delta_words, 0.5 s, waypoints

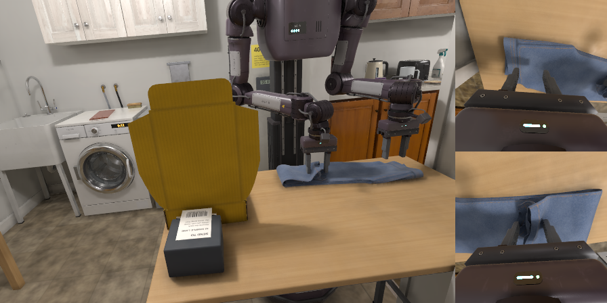R 284 401 821, 0 100 0, -100 0 3, 50. L 540 361 810, 0 100 0, -100 0 -9, 50. Base. Camera 436, -3 35 94, 100 8 0

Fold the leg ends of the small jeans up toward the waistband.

R right 29 up 5 tipaway 0 close 1 L right 0 B500500500
